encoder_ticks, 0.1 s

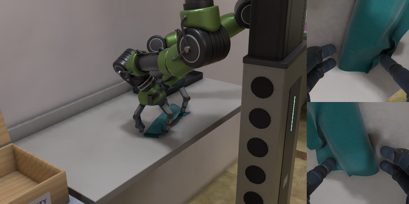R joints -26 -10 86 23 -109 32, 271 -76 17, 0 4 -100, 99 -11 -1, 63, tips 0 -41 146, 12 40 147, -12 39 146. L joints -18 -19 95 28 -105 41, 240 114 26, 1 -3 -100, -92 -40 1, 64, tips 0 42 145, 12 -39 147, -12 -39 147. Torso joints 845. Base. Camera -427 1131 642, 50 -77 -40, -84 -53 -3
1751,1930,3027,2311,806,2417,63,0,-41,146,12,40,147,-12,39,146,1847,1829,3127,2361,848,2511,64,0,42,145,12,-39,147,-12,-39,147,845,0,0,2048

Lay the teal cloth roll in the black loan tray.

1751,1930,3021,2311,810,2415,53,0,-36,146,12,35,147,-12,35,147,1847,1837,3100,2359,865,2502,54,0,37,145,12,-35,147,-12,-35,147,845,0,0,2048
